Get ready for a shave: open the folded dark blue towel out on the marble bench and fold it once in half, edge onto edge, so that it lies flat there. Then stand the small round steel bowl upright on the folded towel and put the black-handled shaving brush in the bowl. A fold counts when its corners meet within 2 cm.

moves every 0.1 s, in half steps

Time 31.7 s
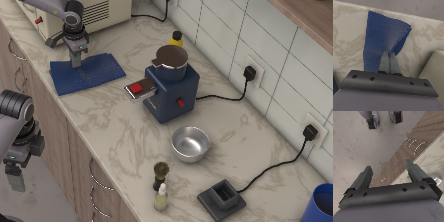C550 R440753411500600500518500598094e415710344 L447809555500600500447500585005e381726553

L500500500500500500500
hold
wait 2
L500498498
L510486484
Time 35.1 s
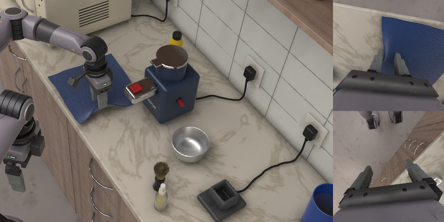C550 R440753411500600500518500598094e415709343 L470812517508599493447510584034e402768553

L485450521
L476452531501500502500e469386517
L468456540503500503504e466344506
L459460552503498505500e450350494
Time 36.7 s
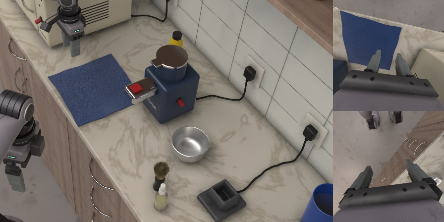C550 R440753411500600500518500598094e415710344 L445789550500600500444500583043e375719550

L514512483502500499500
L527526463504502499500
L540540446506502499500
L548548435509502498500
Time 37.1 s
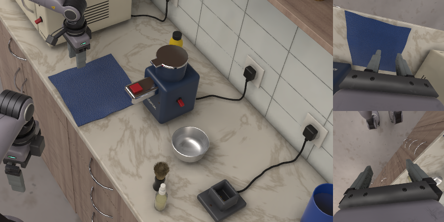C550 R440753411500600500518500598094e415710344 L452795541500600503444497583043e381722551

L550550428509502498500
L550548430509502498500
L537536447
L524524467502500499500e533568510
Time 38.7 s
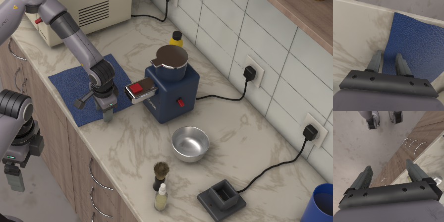C550 R439752411500600500518500598094e415709344 L474821511502599512446491584042e422729540

hold
hold
L500510500500500500503
hold
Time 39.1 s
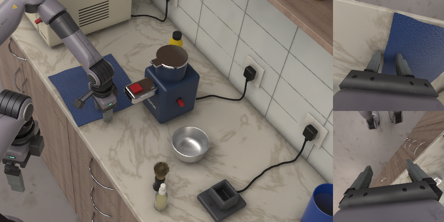C550 R439753411500600500518500598094e415710343 L474821511503599512446491584043e422729540

hold
L502508500500500500494
L502506500500500500487
L499506506
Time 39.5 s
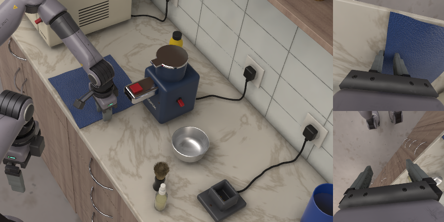C550 R439753411500600500518500598094e415710343 L474821511503599512446492584030e422729540

L496504507502500500490
L496504509502500500490
L494506509500500502490
L494504509500500502490
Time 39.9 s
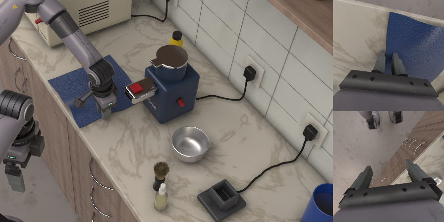C550 R439753411500600500518500598094e415710344 L474821511503599512447492584022e421730541

L494504509500498500490
L494504509
L494504509500500500492
L494504509502500500493
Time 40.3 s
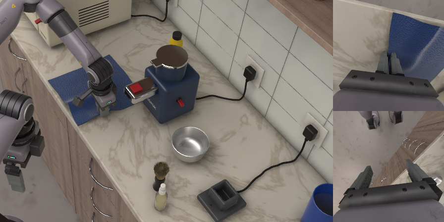C550 R439753411500600500518500598094e415710344 L473820513503599512446492584012e420730542

L494506509502500500494
L494506509500500502494
L494506509500500502494
hold
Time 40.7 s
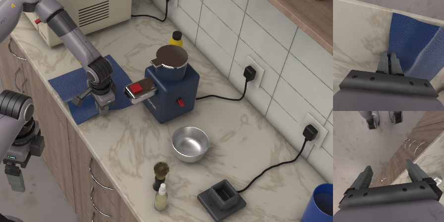C550 R439753411500600500518500598094e415710344 L473820513503599512446491584010e419730542

L496502507
L494492509498500500500
L493478511495500497500
L493464513493500494500e459506525
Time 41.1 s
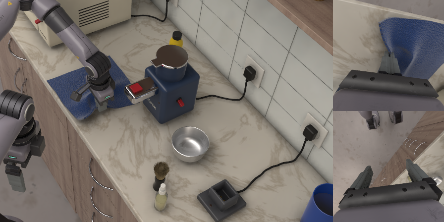C550 R440753411500600500518500598094e415710344 L472817515504599509446494584003e416731545

L491460512493500494500e455508526
L494464509493502496500
L494472507494502499500
L497484505496500499500
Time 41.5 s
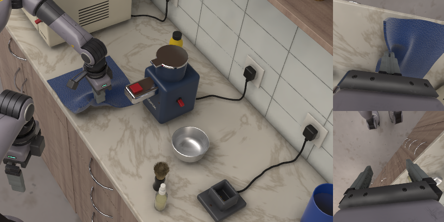C550 R440753411500600500518500598094e415710344 L470810517507600505446500584003e408733550

hold
hold
hold
L500496502
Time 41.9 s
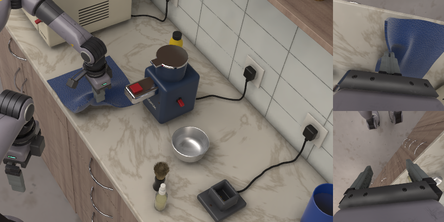C550 R440753411500600500518500598094e415710344 L470809518507600504446500584003e407734550

L491480512
L482466524502500500500
L477464536501500502500e461570526
L476470540501500504500e465624525
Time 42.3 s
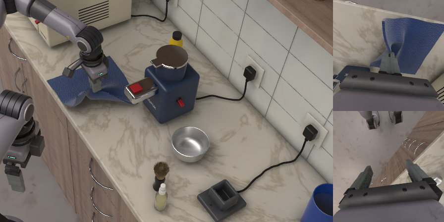C550 R439753411500600500518500598094e415710344 L467802524507600505446499584003e400742554

L474474539501500504500e477650509
L470474550503500505500e480618497
L461476571504500507500e474570496
L461486585504498507500e467534500
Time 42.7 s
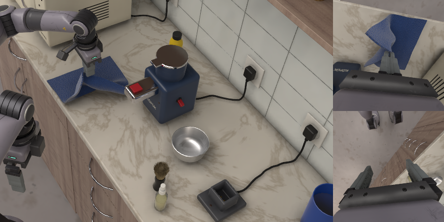C550 R440753411500600500518500598094e415710343 L460797536504600507447497584003e395767555

L466502593504498507500e462516503
L466522584504500507500e458510504
L461542567504500507500e454508503
L462556540505500505500e450506503
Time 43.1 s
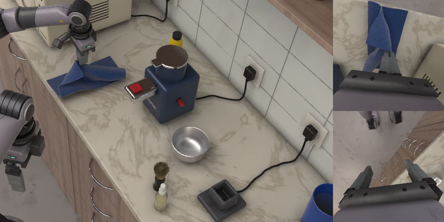C550 R440753411500600500518500598094e415710344 L453803552500600509446492584003e386771556

L468562515505500505500e456502502
L476558498e467502500
L481550493
L489532495
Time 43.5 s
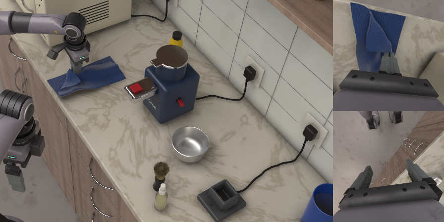C550 R439753411500600500518500598094e415710344 L448815552498599510447490584003e379772556

L497514497
hold
hold
hold
L500500500500498500531
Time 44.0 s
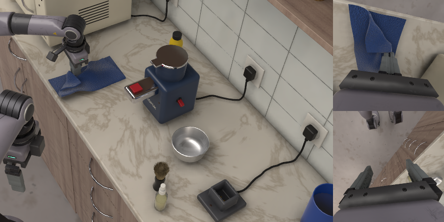C550 R439753411500600500518500598094e415710344 L448816552498599511447490584003e378773555

hold
hold
hold
hold
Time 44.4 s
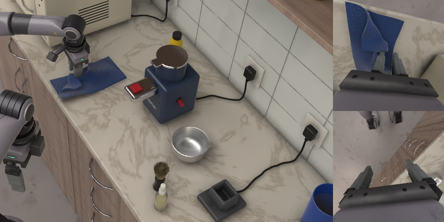C550 R440753411500600500518500598094e415710344 L448816552498599510446490584034e378773555

hold
L500492500
L500472500
L501450496
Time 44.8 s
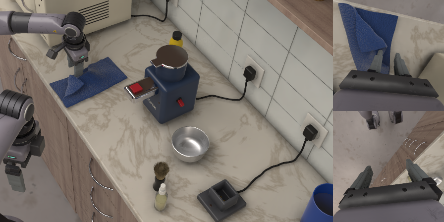C550 R440753411500600500518500598094e415710344 L448812552498599511446490584034e378772555

L501430488498500500500
L501420478492498498497
L500422467488498497500e517472506
L501430463488496497500e517468506
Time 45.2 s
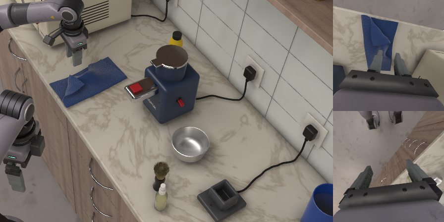C550 R440753411500600500518500598094e415710344 L448795546499600505445496583034e382769556

L499448469490496500500e511474505
L501464480492498498500e510480502
L500484490e500490502
hold
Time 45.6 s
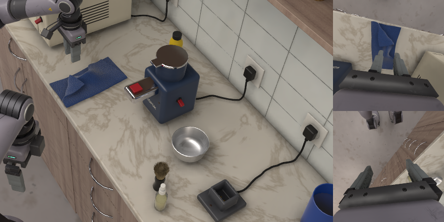C550 R439753411500600500518500598094e415710344 L448789542500600500444500583031e384765557

hold
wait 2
L503520495501496502500
L507542487501492502505
L511560480503488503500
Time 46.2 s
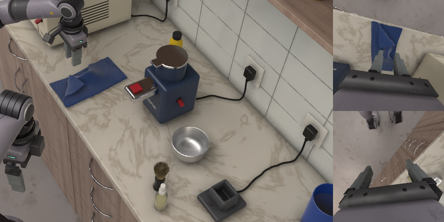C550 R440753411500600500518500598094e415710344 L448793541499600501441499581031e383765557

L512572474505486503509
L512578474505484503500
L512574474505486503500
L509560481503490503500e515496499
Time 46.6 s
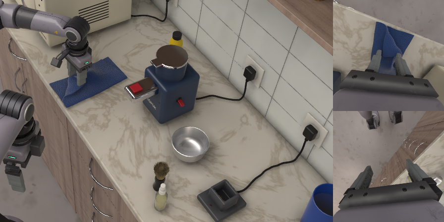C550 R440753411500600500518500598094e415710343 L451809535496600504433494574040e386763557

L505546489502494500500e509508498
L503536495500496498500e500512498
L501530496500498500503e502508499
L500518500500500500500e500502500
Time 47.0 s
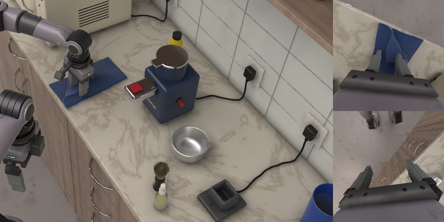C550 R439753411500600500518500598094e415710343 L452818534495600505430493571040e387764557

hold
hold
hold
L500502500498500500497
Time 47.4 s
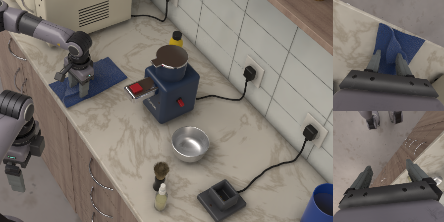C550 R440753411500600500518500598094e415710344 L452819534495600505430493571043e387764557

hold
hold
L498502500500500500490
hold
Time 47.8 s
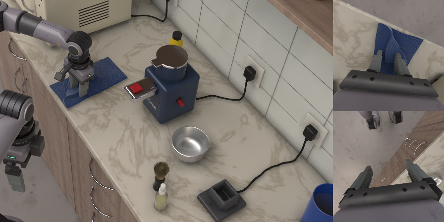C550 R439753411500600500518500598094e415710344 L452819534495600505430493571036e387764557

hold
L500502500
L498502501500500502494
L497502503
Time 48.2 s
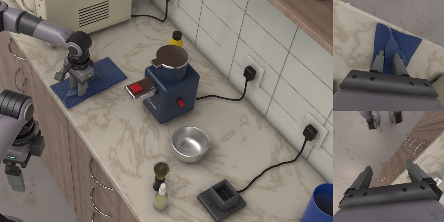C550 R439753411500600500518500598094e415710344 L452819534495600505430493571028e387764557

L495502503500500500492
L495502505
L493502504498500500490
L495502505
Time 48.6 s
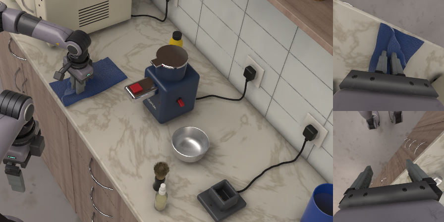C550 R439753411500600500518500598094e415710344 L451818534496600505430493571014e385765557

L495502505500500502493
L494504507
L492506506500500502495
L492506506500500500495
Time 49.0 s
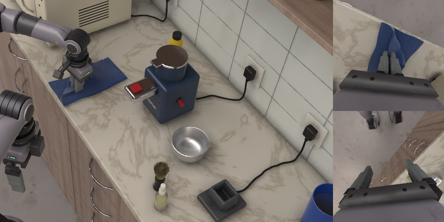C550 R439753411500600500518500598094e415710344 L450818535496600505430493571009e385766557

L490508506
L490508506
hold
hold
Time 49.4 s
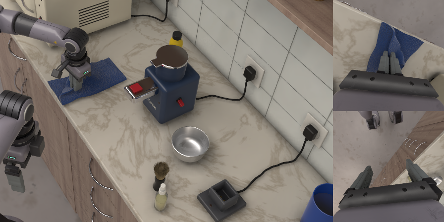C550 R439753411500600500518500598094e415710344 L450817536496600505430494571008e383767557

L493504503498494501500
L491496504496484499500
L489490504497476497500
L489486502497472497500
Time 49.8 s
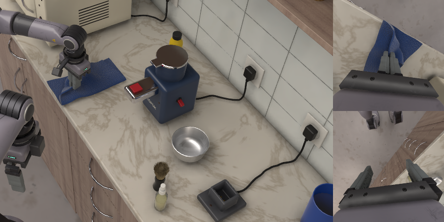C550 R439753411500600500518500598094e415710344 L448816537497600503423495564006e381769556

L490484500495470495500
L492482500495472495500
L494484501497478497500
hold
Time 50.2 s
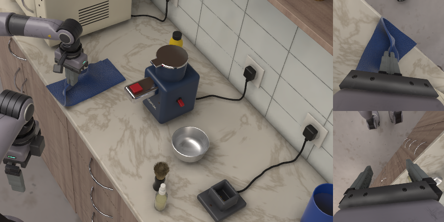C550 R439753411500600500518500598094e415710344 L447812537500600500412500548004e378772555

hold
hold
L497492497500486500500
L492484492500470500500
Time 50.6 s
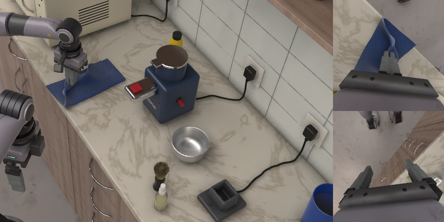C550 R440753411500600500518500598094e415710344 L446811537500600500410500543004e378772555

L488484489500464500500
L488486491502466499500
L489490493502466499500
L489494495501466496500
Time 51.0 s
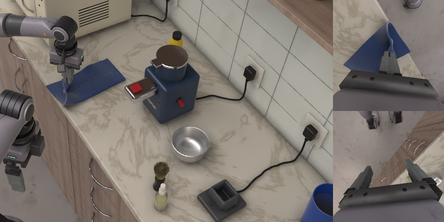C550 R440753411500600500518500598094e415710344 L444808535501600501402501518004e377774555

L487498495501466494500
L486500497504466493500
L486502499504466491500
L486504499504466491500
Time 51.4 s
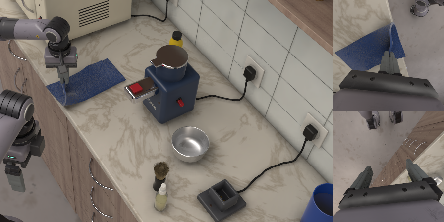C550 R440753411500600500518500598094e415710344 L441808534506600503401506492004e373778553

L486506499504466493500
L486508499504466493500
L485510501504468491500e474514490
L485512501505468489500e470514489
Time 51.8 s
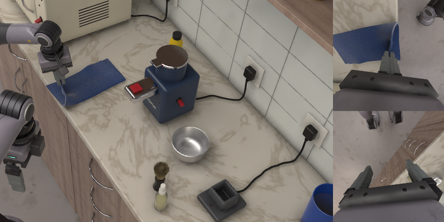C550 R440753411500600500518500598094e415710344 L438810534511599508406513468004e368782551

L485514501503468488500
L487518503503468488500
L486520505503468486500
L487518503503470486500
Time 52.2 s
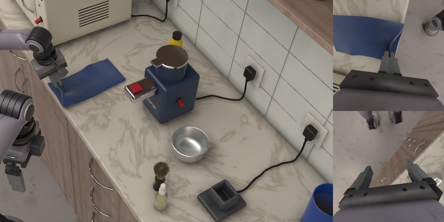C550 R440753411500600500518500598094e415710344 L435813534518597513419523446004e361787547

L491510502502482492500
hold
hold
hold
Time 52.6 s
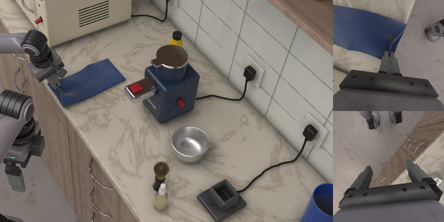C550 R440753411500600500518500598094e415710344 L434814535520597516424526440004e358788545

L500504508502502500500
L500506516502506500500
L498506518500506500500
L498504516500506500500
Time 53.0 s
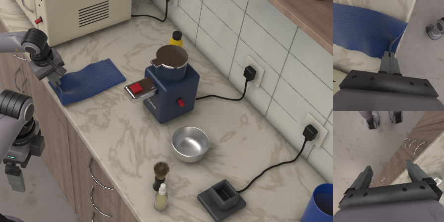C550 R439753411500600500518500598094e415710344 L434815538521597515422526443004e357788545

L500504510
hold
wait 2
L500500500500500500531
hold
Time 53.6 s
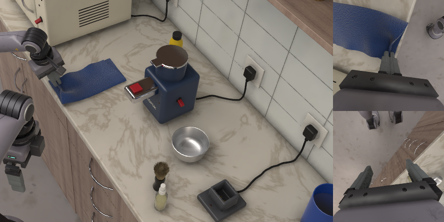C550 R439753411500600500518500598094e415710344 L434815539521597515421526444004e356788545

hold
hold
hold
hold
